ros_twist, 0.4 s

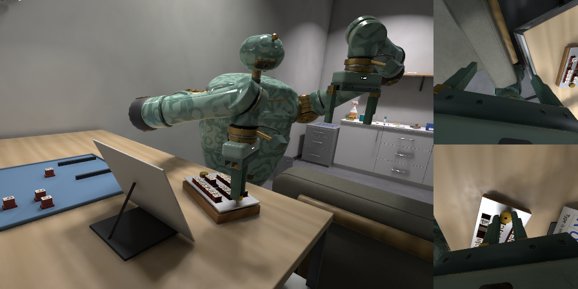R 585 -171 64, 0 0 -100, 79 -61 0, 23. L 512 142 231, 0 0 -100, 0 -100 0, 110. Base. Camera 1079 -331 301, -95 20 -24, 19 98 6

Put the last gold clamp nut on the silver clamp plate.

right_twist: {linear: {x: 0.000, y: 0.000, z: -0.023}, angular: {x: 0.00, y: 0.01, z: -0.06}}
right_gripper: {position: 0.014}
left_twist: {linear: {x: 0.000, y: 0.000, z: 0.000}, angular: {x: 0.00, y: 0.00, z: 0.00}}
left_gripper: {position: 0.110}
cmd_vel: {linear: {x: 0.000, y: 0.000}, angular: {z: 0.000}}
